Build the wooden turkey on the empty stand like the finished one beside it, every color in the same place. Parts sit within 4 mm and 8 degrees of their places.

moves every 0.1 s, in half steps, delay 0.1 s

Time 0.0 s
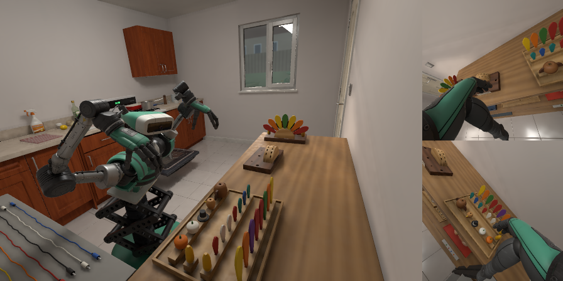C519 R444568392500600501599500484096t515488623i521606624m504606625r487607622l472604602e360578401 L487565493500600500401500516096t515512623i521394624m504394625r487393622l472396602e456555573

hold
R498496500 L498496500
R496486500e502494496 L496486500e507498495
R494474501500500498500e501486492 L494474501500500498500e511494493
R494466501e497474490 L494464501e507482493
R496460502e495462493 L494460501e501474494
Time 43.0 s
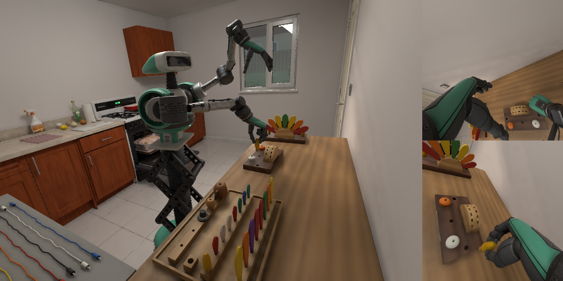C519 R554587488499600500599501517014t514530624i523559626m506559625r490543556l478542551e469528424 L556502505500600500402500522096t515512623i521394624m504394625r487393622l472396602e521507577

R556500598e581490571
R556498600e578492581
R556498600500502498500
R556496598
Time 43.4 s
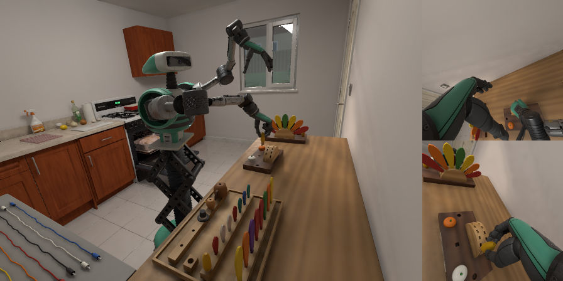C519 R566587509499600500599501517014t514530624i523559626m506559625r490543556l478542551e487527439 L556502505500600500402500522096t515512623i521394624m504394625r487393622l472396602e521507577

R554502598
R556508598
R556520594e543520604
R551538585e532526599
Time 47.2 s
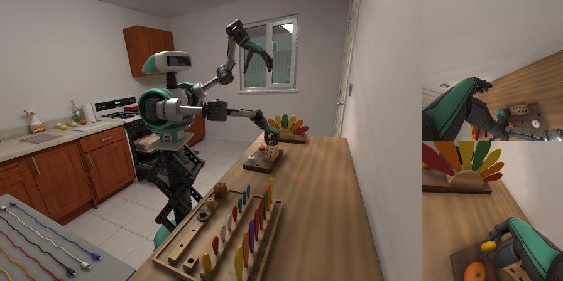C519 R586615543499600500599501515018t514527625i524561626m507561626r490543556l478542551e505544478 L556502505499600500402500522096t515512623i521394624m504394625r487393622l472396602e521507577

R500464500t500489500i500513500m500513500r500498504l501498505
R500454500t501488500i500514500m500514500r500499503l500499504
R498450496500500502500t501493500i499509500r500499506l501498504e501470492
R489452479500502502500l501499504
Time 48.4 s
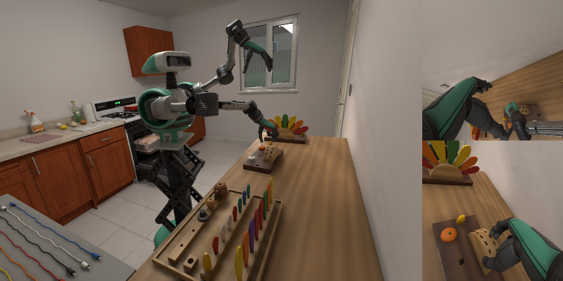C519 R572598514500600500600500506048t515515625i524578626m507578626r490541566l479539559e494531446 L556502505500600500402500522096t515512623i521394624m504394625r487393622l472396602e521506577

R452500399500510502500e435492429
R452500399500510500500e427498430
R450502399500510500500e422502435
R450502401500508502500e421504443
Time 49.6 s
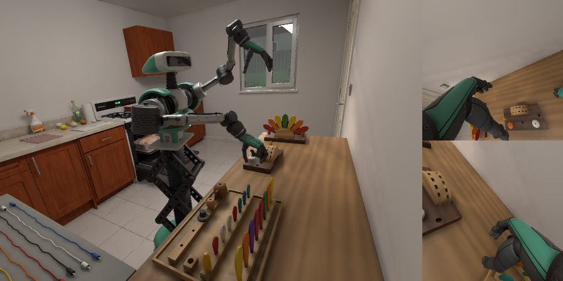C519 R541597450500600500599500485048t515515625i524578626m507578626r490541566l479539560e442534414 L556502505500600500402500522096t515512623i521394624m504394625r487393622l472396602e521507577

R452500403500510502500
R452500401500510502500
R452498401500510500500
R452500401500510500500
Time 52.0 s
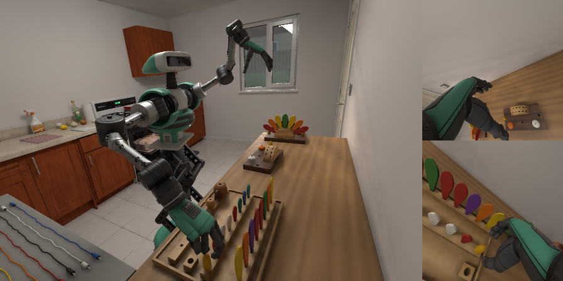C519 R491604346500600500588500453048t515515625i524578626m507578626r490541566l479539560e412542416 L556502505500600500402500522096t515512623i521394624m504394625r487393622l472396602e521507577

hold
R500516502t500506500i500495500m500494500
R500532504498500500500
R500542504i500495500m500494500
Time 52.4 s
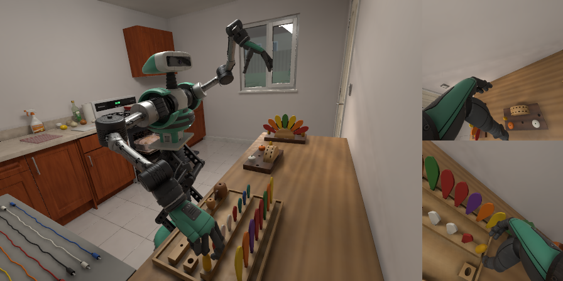C519 R491606346500600500588500453043t515518625i524576626m507575626r490541566l479539560e412542416 L556502505500600500402500522096t515512623i521394624m504394625r487393622l472396602e521507577

R502540504t500505500i500494500m500494500
R500532502t500505500i500495500m500494500
R500522500t500505500i500494500m500494500
Rt500505500i500494500m500494500
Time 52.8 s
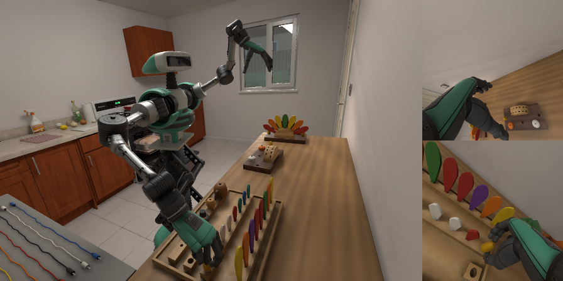C519 R491614347500600499588500453030t515524625i524569626m507567626r490541566l479539560e413542416 L556502505500600500402500522096t515512623i521394624m504394625r487393622l472396602e521507577

R500502500t500505500i500494500m500494500
Rt500506500i500494500m500494500
Rt500506500i500494500m500494500
Rt499501499i500494499m500499499
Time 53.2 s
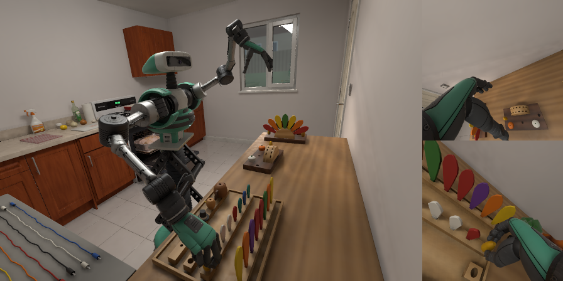C519 R491614347500600499588500453018t516529625i524562626m507561626r490541566l479539560e414542416 L556502505500600500402500522096t515512623i521394624m504394625r487393622l472396602e521507577

Rt500506498i500497499m500497498l500500499
Rt501513496i499496498m499494497r500500498l500501498
Rt502518495i498495498m499493497r500500497l501500497
Rt502514496m500494498l501501497
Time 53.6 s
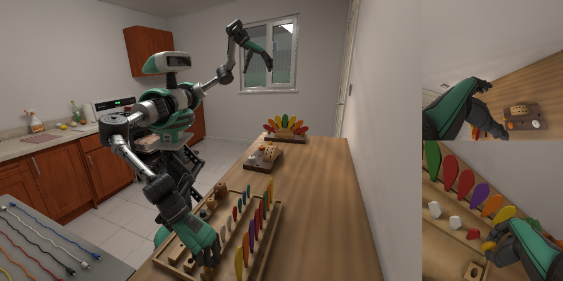C519 R491615347500600499588500453015t515530624i524561626m506559625r490541565l478539558e414542416 L556502505500600500402500522096t515512623i521394624m504394625r487393622l472396602e521507577

R500496500i499493498r500500497
R500482500r500500497l501500498
R500464500l500500498
R498446502i498492497r500500497l500500498
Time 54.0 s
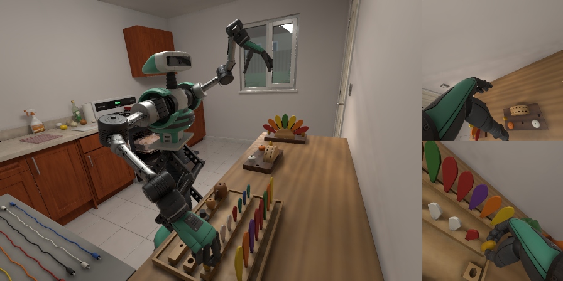C519 R491612347500600499588500453015t516531624i524561626m507560626r490541561l479539555e413542416 L556502505500600500402500522096t515512623i521394624m504394625r487393622l472396602e521507577

R500432502t501513496m499493497l500500498
R503416508t501514496r500501497l500501498e485506506
R506408517l500501498
R520420546t501515495i499491497r499501498
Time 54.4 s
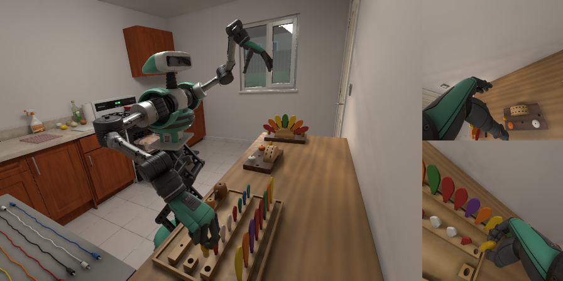C519 R491597348500600499588499453015t516531624i524561625m506559625r490541558l479540553e410542417 L556502505500600500402500522096t515512623i521394624m504394625r487393622l472396602e521507577

R531446577500500502500t501517495m500493497r499501498l500501499
R542470598l500501499
R545486605500502502500t502517495r500501499e483508508
R547496605i498490497r500501499
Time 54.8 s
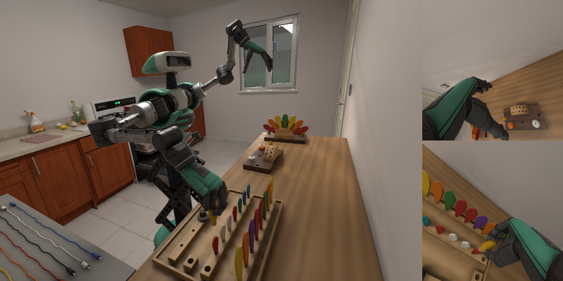C519 R498587364499600499588500453014t515531624i524561625m506559625r490542556l478541551e405543419 L556502505499600500402500522096t515512623i521394624m504394625r487393622l472396602e521507577

R547498605
R545500605502500500500
R545498605
R545500605502502500500
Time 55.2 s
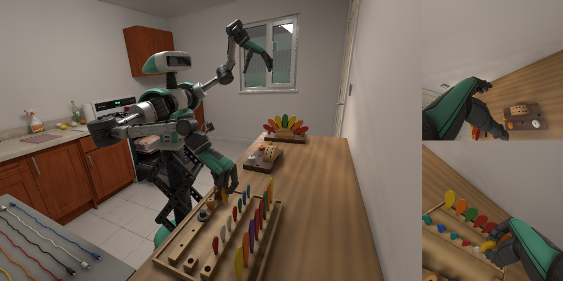C519 R508587386499600499588500452014t515531624i524561626m506559625r490543556l478542551e404543419 L556502505500600500402500522096t515512623i521394624m504394625r487393622l472396602e521507577

R547500605
R547500603
R547498603
R545498605500502500500
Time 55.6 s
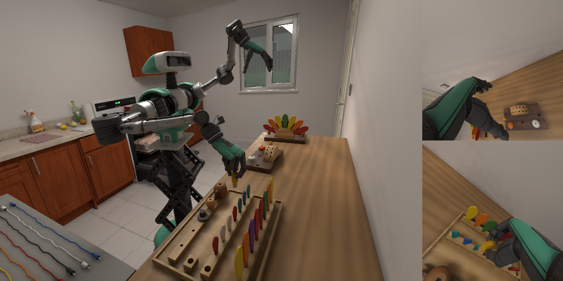C519 R518587409499600499587500451014t515531624i524561626m506559625r490543556l478542551e409541417 L556502505500600500402500522096t515512623i521394624m504394625r487393622l472396602e521507577

R545500605
R545500605
R547498603
R547498603502502500500e590476495 Le500500500
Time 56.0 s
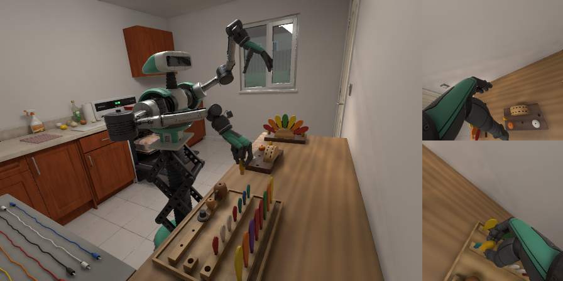C519 R527587431500600499587500451014t515531624i524561626m506559625r490543556l478542551e423537414 L556502505500600500402500522096t515512623i521394624m504394625r487393622l472396602e521507577

R547500605
R547498603500502498500
R545500603
R545498603e608478529
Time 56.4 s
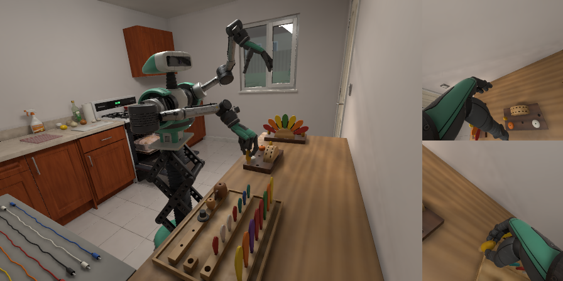C519 R537587453500600500586500450014t515531624i524561626m506559625r490543556l478542551e443533414 L556502505500600500402500522096t515512623i521394624m504394625r487393622l472396602e521507577

R545500605e608478539
R547500605500502500500e609480549
R545506603e603488556
R544518599e597498565
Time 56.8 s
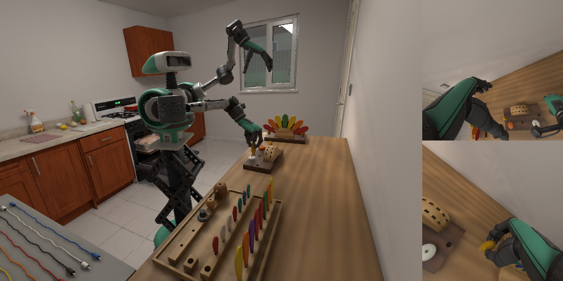C519 R547587475500600500586500449014t515531624i524561626m506559625r490543556l478542551e466528422 L556502505500600500402500522096t515512623i521394624m504394625r487393622l472396602e521507577

R539536592e584506564
R528562561
R514582529502500498500
R503578506
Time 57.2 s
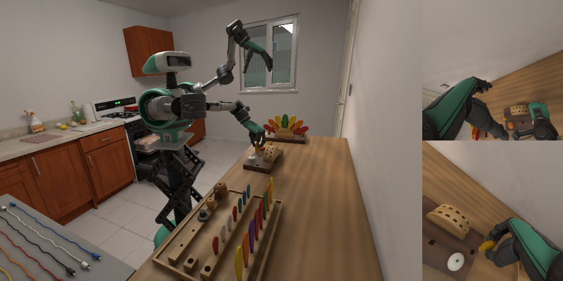C519 R554597491500600500586500449014t515531624i525561626m506559625r490543556l478542551e483529434 L557502506500600500402500522096t515512623i521394624m504394625r487393622l472396602e521506577

R498556498
R498530496t503517495i497489496
hold
hold
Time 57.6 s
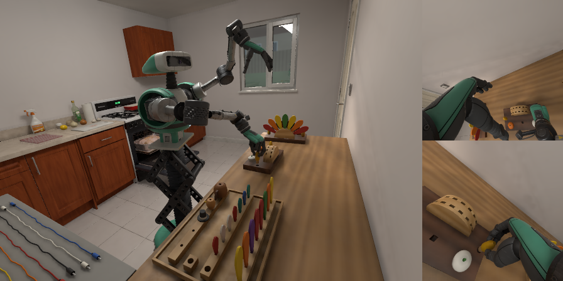C519 R554607491500600500586500449014t516531624i524561626m506559625r490543556l478542551e485536435 L556502505500600500402500522096t515512623i521394624m504394625r487393622l472396602e521507577

hold
hold
R500502500498502500500
R498504500
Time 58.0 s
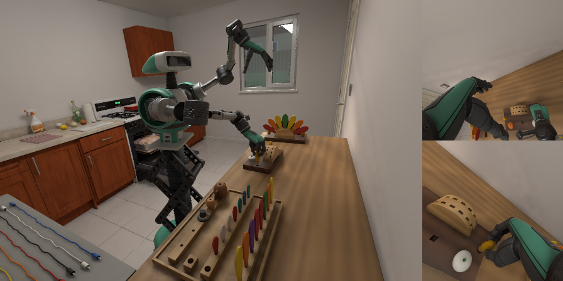C519 R554607491500600500586500448014t516531624i523561625m506559625r490543556l478542551e485536435 L556502505500600500402500522096t515512623i521394624m504394625r487393622l472396602e521506577

R498506500496500498500
R498506498
R498506500t501517495
R500508500
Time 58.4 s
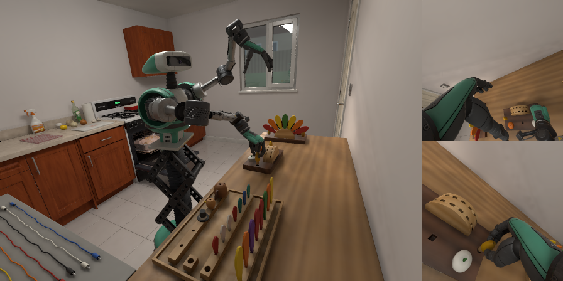C519 R554609491501600498585498448014t516531624i523561625m506559625r490543556l478542551e486536436 L556502505500600500402500522096t515512623i521394624m504394625r487393622l472396602e521507577

R500510500e502498502
R500510500
R500508500
R500508500
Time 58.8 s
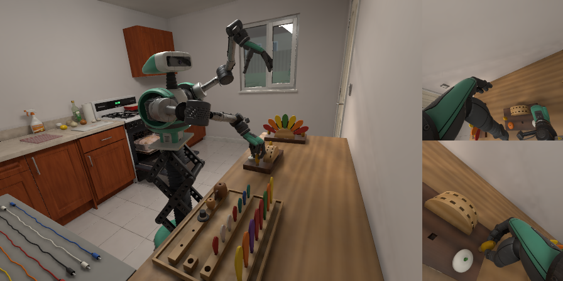C519 R554611491501600498586498448014t516531624i523561625m506559625r490543556l478542551e486536436 L556502505499600500402500522096t515512623i521394624m504394625r487393622l472396602e521507577

R498510500
R498510500
R500510500
R500508500
